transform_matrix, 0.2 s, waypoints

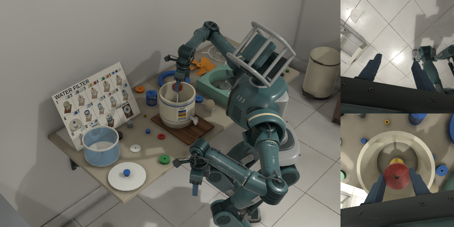R 374 -247 943, 17 -5 -98, -26 -97 0, 49. L 340 397 926, 1 0 -100, -26 -97 0, 64. Base. Camera 513 1569 2297, -4 -76 -64, -100 5 0
right matrix: 0.950 -0.260 0.171 0.374 -0.256 -0.966 -0.048 -0.247 0.178 0.002 -0.984 0.943; gripper: 0.049
left matrix: 0.965 -0.262 0.010 0.340 -0.262 -0.965 -0.005 0.397 0.011 0.002 -1.000 0.926; gripper: 0.064
base: 0.000 0.000 0.000

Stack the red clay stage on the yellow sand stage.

right matrix: 0.953 -0.251 0.170 0.372 -0.247 -0.968 -0.041 -0.239 0.175 -0.003 -0.985 0.941; gripper: 0.045
left matrix: 0.965 -0.264 0.008 0.340 -0.264 -0.965 -0.004 0.397 0.009 0.002 -1.000 0.926
